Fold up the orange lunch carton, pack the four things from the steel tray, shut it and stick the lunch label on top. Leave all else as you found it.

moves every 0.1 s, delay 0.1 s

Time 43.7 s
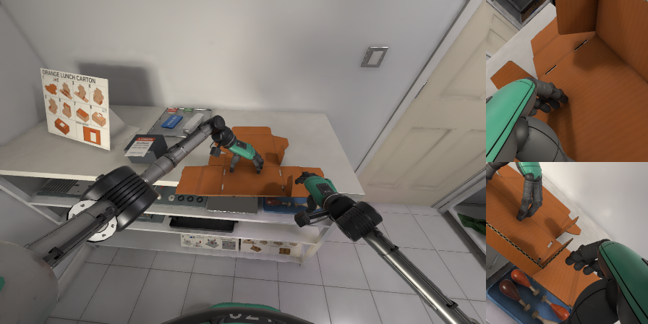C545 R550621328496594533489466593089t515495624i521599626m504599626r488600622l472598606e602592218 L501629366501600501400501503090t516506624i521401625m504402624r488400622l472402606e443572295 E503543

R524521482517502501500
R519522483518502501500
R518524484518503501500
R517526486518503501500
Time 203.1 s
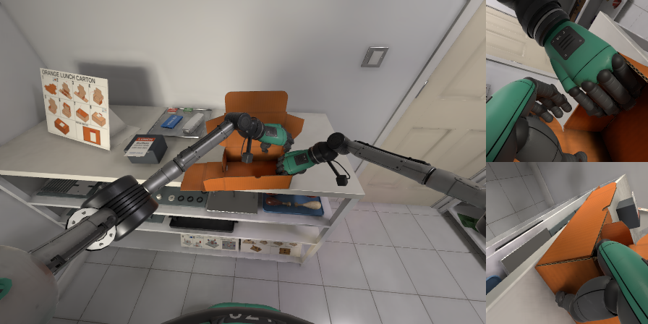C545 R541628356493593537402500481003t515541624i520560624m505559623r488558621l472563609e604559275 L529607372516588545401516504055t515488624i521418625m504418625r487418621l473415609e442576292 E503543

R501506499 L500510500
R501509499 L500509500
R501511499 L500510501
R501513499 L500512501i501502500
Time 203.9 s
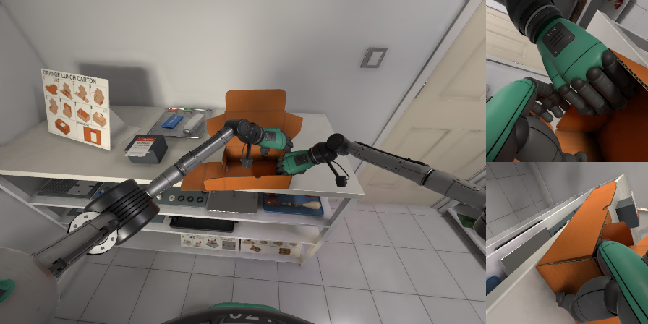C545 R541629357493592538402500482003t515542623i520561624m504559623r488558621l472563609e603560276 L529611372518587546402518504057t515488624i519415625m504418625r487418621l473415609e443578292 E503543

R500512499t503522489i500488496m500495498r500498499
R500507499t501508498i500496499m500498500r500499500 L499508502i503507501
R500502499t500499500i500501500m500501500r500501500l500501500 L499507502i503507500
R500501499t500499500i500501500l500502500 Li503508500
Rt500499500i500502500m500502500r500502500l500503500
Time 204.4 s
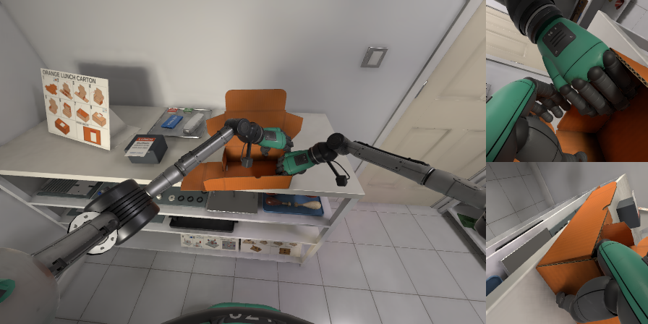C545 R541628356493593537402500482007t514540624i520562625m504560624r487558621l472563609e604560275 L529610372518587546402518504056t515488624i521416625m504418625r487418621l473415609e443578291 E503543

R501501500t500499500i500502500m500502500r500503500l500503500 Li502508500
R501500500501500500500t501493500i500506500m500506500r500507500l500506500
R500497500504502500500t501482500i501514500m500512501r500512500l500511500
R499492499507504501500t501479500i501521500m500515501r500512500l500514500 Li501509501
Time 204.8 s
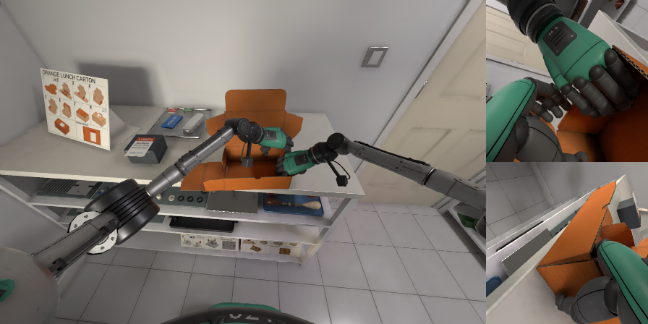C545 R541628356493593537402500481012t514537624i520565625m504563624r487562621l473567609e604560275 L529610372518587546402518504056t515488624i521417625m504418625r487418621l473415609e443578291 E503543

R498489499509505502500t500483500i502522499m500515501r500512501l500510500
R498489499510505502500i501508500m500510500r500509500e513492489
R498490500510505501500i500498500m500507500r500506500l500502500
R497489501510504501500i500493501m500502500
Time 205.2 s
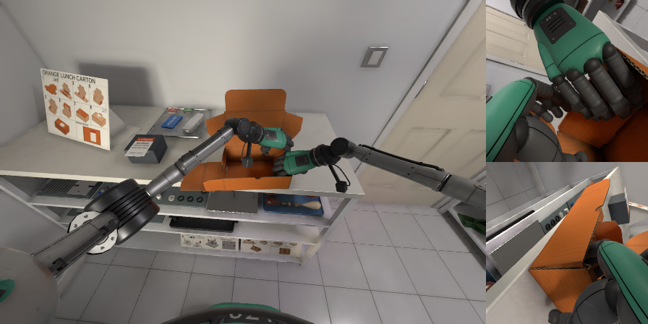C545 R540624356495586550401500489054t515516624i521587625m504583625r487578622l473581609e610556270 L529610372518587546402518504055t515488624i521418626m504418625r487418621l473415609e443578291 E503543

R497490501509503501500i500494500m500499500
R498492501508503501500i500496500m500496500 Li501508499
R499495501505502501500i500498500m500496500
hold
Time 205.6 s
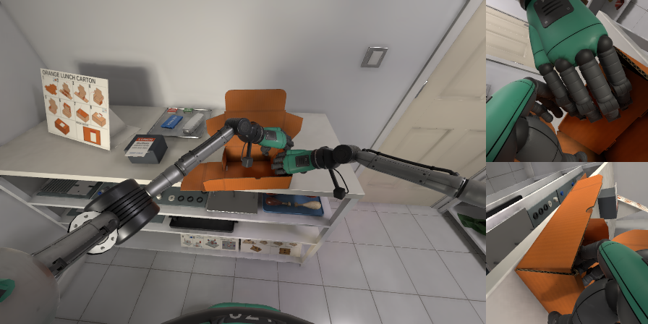C545 R540620356497579561400500494051t515515624i521581625m504582625r487580621l473582609e613555267 L529610372518587546402518504055t515488624i521418626m504418625r487418621l473415609e443578291 E503543

hold
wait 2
Li501509500
R500502502
hold
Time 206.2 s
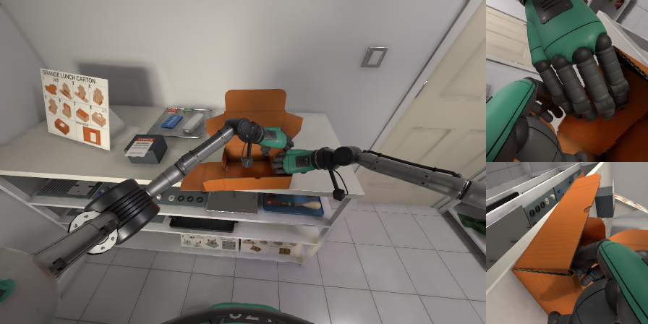C545 R539619356496579561400500494050t515515624i521581625m504580625r487580621l473582609e613555267 L529610372518587546402518504055t515488624i521418625m504418625r487418621l473415609e443578291 E503543

hold
hold
R499499501t500493500i500506500m500506500r500506500l500506500
R498498501t500488500i500514500m500511500r500512500l500509500
R497498501t500483500i500518500m500516500r500515500l500511498
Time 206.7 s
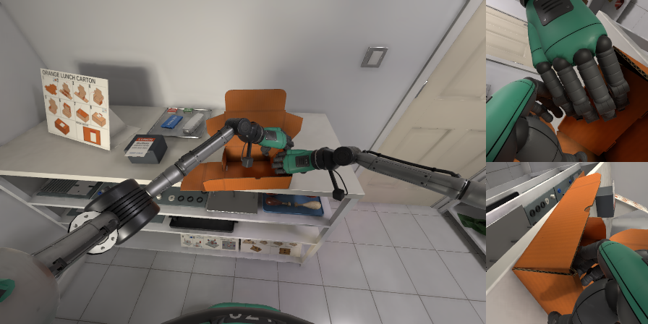C545 R539619357496579561400500494053t515514624i521582625m504581625r487581621l473583609e612555267 L529610372518587546402518504055t515488624i521418625m504418625r487418621l473415609e443578291 E503543

R497498500i500510500r500512500l500507498
R497498500l500506497
R497497501
R497497501l499505498
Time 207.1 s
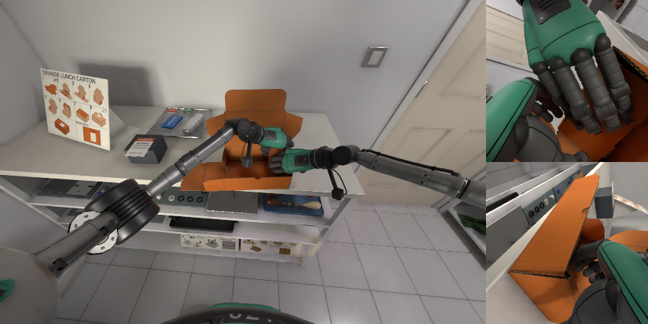C545 R538619356496579561400500494084t515497624i521597625m504596625r487597622l473593608e612555267 L529610372518587546402518504055t515488624i521418625m504418625r487418621l473415609e443578291 E503543

R498498501
R498498500
R498498500
R498499501
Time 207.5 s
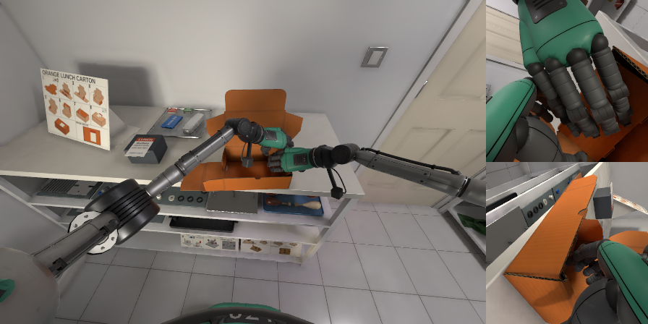C545 R537617356496579561400500494085t515497624i521597625m504597625r487597622l472598606e612554268 L529610372518587546402518504055t515488624i521418625m504418625r487418621l473415609e443578291 E503543

R499500501
hold
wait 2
Rt500498500i501503500m500502500r500492500l500498501 Li501510499
Rt500495500i502506500m501505500r501466492l502480505
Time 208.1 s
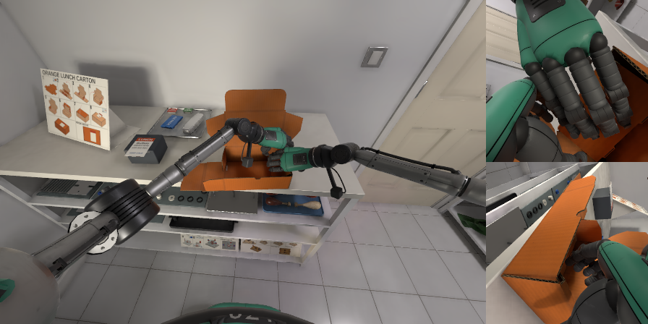C545 R537617356496579561400500494085t515496624i521597625m504597625r487597622l472598606e612554268 L529610372518587546402518504055t515488624i521418625m504418625r487418621l473415609e443578291 E503543

Rt500493499i502507499m502508500r502447469l506452494
Rt501494499i502505499m502507500r502456452l507444467
Ri501502499r501478459l503466453
Rr501495478l501490462
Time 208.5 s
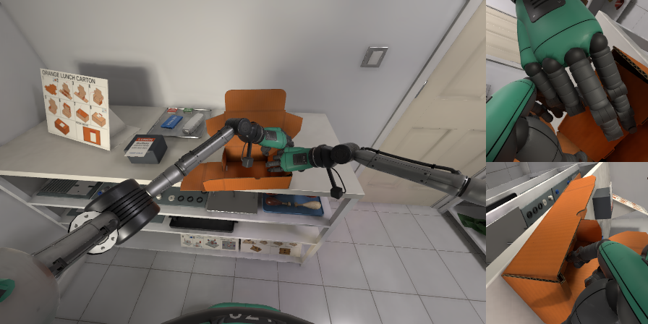C545 R537617356496579561400500494096t515489623i524603625m506605625r489541582l479540588e612554268 L529610372518587546402518504055t515488624i521418625m504418625r487418621l473415609e443578291 E503543

Rt500499500m500501500r501499494l500500485 Li501509500
Rr501500498l500500495
Rr500500498l501500498
Rt500506502i500501500m500498500r500501496l500501498
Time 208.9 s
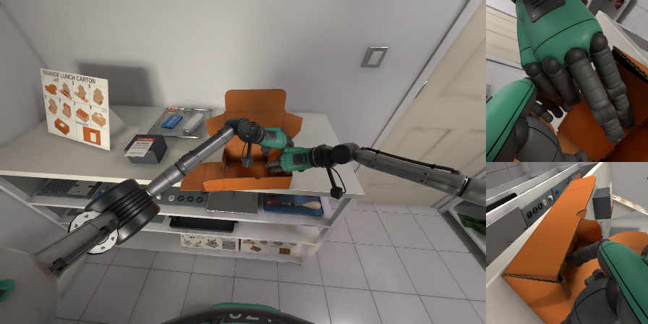C545 R537617356496579561400500494096t515487623i524601626m506606625r490540570l478538561e612554268 L529610372518587546402518504055t515488624i521418625m504418625r487418621l473415609e443578291 E503543

R499501501t500512502i500496500m500493500
R499502501t500511501i500491500m500488500
R499502501t500511500i500490499m500488500
R499502501500501500500t500509499i500491499m500488500
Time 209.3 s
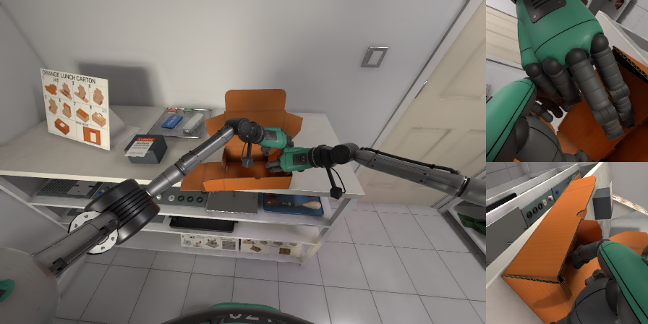C545 R537617356496579561400500494081t515499625i523594626m506597625r490541566l478539560e612555268 L529610372518587546402518504055t515488624i521418625m504418625r487418621l473415609e443578291 E503543

R499502501t500510500i500490500m500488500
R499502501t500512500i500488500m500488500
R499502501t500505500i500495500m500490500
Rt500504500i500495500
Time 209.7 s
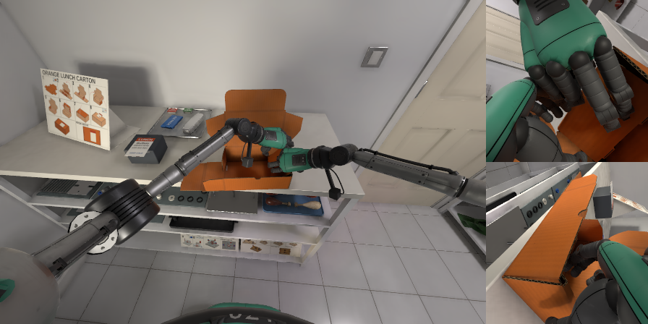C545 R537618356497579561400500495058t515510625i523583626m506584625r490541566l478539560e612555268 L529610372518587546402518504055t515488624i521418625m504418625r487418621l473415609e443578291 E503543

R501501502t500507500i500492500m500492500
R503502502t500510500i500488500m500488500
R503502502t500510500i500488500m500489500
R504502502t500510500i500502500m500495500
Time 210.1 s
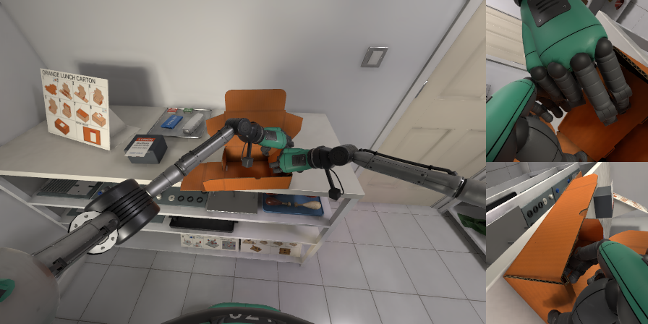C545 R537619356497579561400499495036t515520625i524572626m506570625r490541566l478539560e612555268 L529610372518587546402518504055t515488624i521418625m504418625r487418621l473415609e443578291 E503543

R504502502t500504500m500497500
R504502502t500504500
R503502502t500505498i500492499m500497499r500500499l501500499 Li502510500
R504502502t501515495i499485497m500491496r500500497l501500497
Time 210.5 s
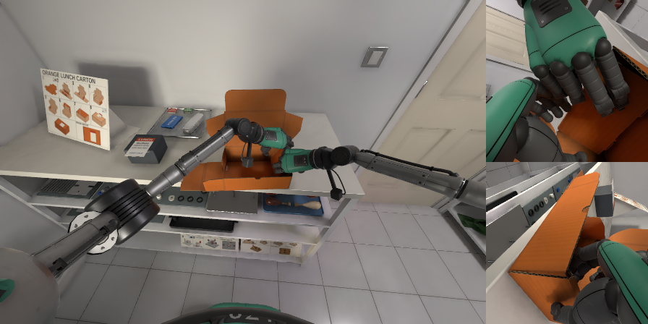C545 R538619357497579561400499495030t515526625i524575626m506567626r490541566l478539560e612556267 L529610372518587546402518504055t515488624i521418625m504418625r487418621l473415609e443578291 E503543

Rt502525490i498480496m500486494
Rt502523491i498485496m500487495r500500497l501500497 Li501510500
Rt501514495i499493498m500492497r500500497l501501497
Rt501508498i500497500m499494499r500500497
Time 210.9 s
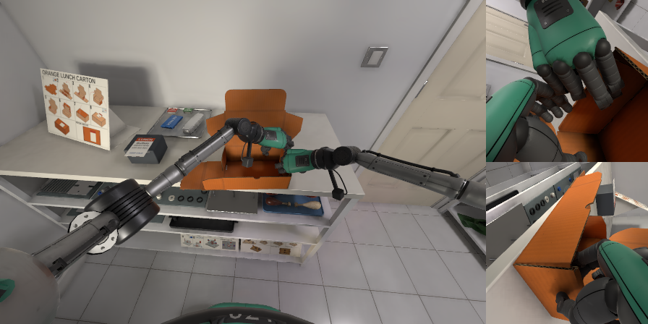C545 R540620357497579561400500495004t516539621i522559623m507559623r490540563l479539556e612556267 L529610372518587546402518504054t515488624i522420626m504418625r487418621l473415609e442578291 E503543

Rt502517493i500493498m499490496r500500497l500500498 Li501508500
R499500501t502519492i500492498r500500497l500500498 Li501507500
Rt503522491i499490497m499487495l500500498
Rt503523489i498489496m499486494r500501497l500501498
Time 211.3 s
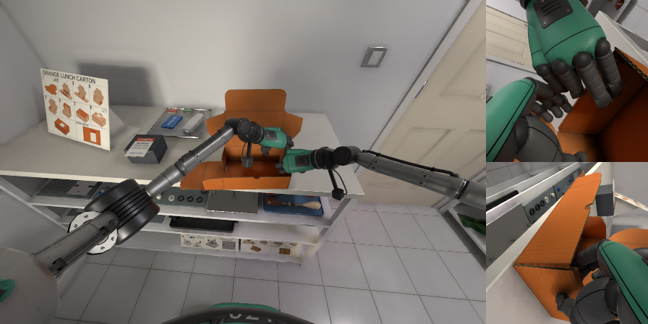C545 R540620357497579561400500495004t516539622i523558624m506558624r491540559l479540553e612556267 L529610372518587546402518504054t515488624i521419626m504418625r487418621l473415609e442578291 E503543

hold
Rt503525488i498488496m500485493l500501499 Li501506499
Rr499501499l500501499 L496508501t500498500i500505499m500501500r500502500l500503500
R500502501 L484497500t500493500i500502500m500507500r500507500l500509500
R500503501 L469483498t500493500i500501500m500508500r500508500l500506500
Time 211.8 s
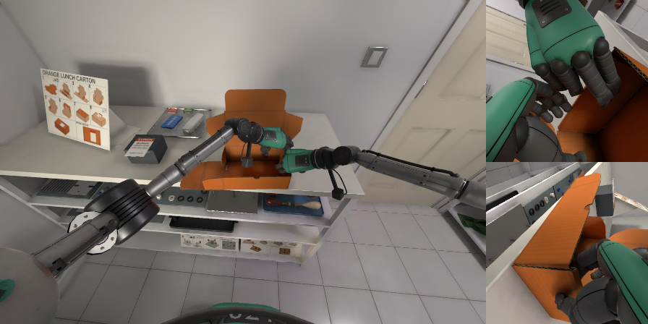C545 R539619357496579562400499495003t516539622i523558624m509557624r490542557l478541551e612556267 L527610372517588545402517504053t515486624i521416625m504420625r487420621l473419609e441578291 E503543

R501504501500501499500r500501499 L462479487502499503500t500494500i500507500m500499500r500504500
R501505500 L465485472504498504500t500493499i500507499m500499500r500504500l500503500
R501506500 L476494458508497506500t500501500i500501500m500501500r500501500l500502500
L490500448510496507500t500497500i500504500m500505500r500504500l500504500
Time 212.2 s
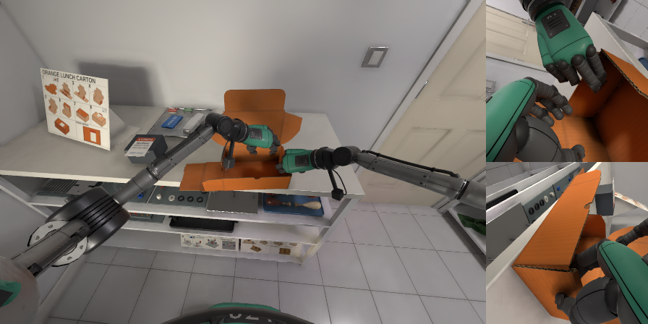C545 R540620357497578562400500496003t516539622i523557624m509557624r490542556l478541551e613556267 L513603361511585552401512502040t515479624i521424625m504423625r487426621l473424609e424581285 E503543

L500504443512495507500i500504500m500505500
L502505444512495507500m500505500
L506515452510496506500t500499500i500501500m500501500
Rt503526488i499490496m496485492r500501500 L513528462507497504500t501486497i500507499m500503499
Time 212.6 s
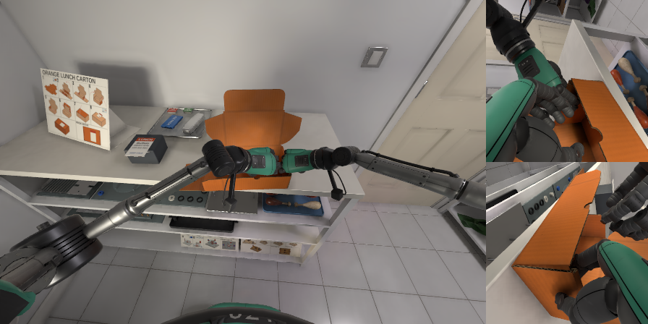C545 R539620358497578562400500496003t516539622i523557624m509557624r490542556l478541551e612556267 L514606339499575566400502496034t515477624i521428625m504429625r487429621l473427609e417588274 E503543

L519538474503498503500t500499500i500502500m500501500
L522542484501499501500t500492498i500504499m500503499
L522533497t499507502i500498501m500500501
Rm502486493 L521518507
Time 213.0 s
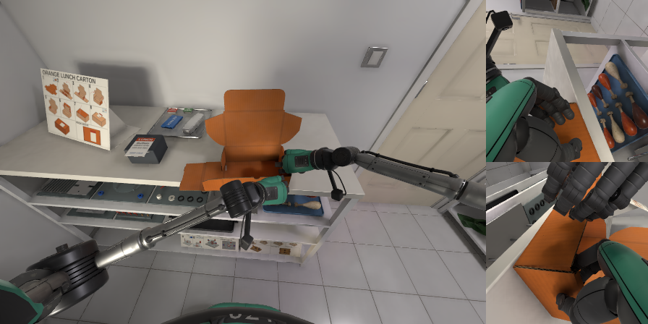C545 R539620357497578562400500495003t514539622i523557624m503557624r490543556l478541551e612556267 L521621332496573568400500494025t515470623i521432624m504430624r487429621l473427609e421595268 E503543

L515507511
L506503511t500502500
L501500511
L500500511
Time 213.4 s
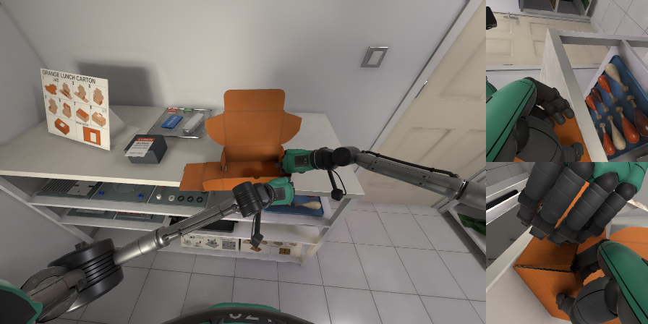C545 R539620357497578562400500496003t515539622i523557624m505557624r490543556l478541551e612556267 L526624336496573568400500494032t515476624i521430626m504430625r487429621l473427609e428596270 E503543

L500500508
Ll499500501
Ll498500501
hold
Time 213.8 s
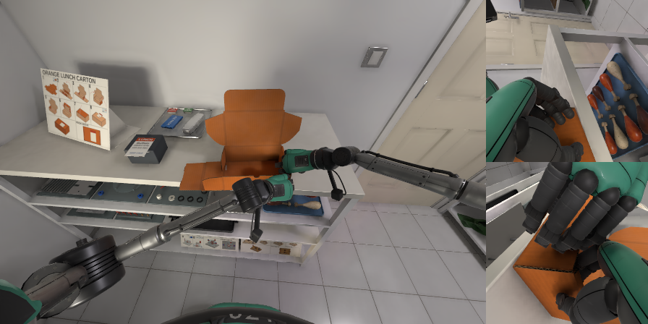C545 R539620357497578562400500496003t515539622i523557624m505557624r490543556l478541551e612556267 L526623338497573568400500495032t515476624i521430626m504430625r487429621l474427609e428595271 E503543

hold
L485492492t500505500i500496500m500496500r500496500l498495500
L469482484i500495500m500495500r500495500l498494500
L463472487l500495500
